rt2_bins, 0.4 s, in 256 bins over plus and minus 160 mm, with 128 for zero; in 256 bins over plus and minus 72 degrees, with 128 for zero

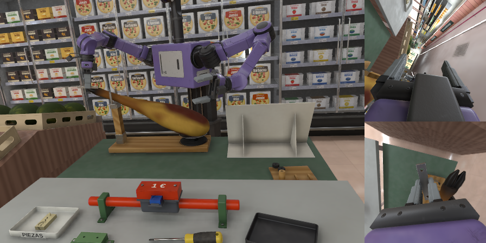R 589 -129 1172, 13 -7 -99, -52 -86 -1, 19. L 390 439 1152, 95 -31 -3, 13 32 94, 94. Base. Camera 1245 1258 1383, -65 -70 -29, -71 70 -9

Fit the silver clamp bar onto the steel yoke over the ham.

0 101 132 141 128 132 155 254 128 128 128 128 128 128 0 128 128 128
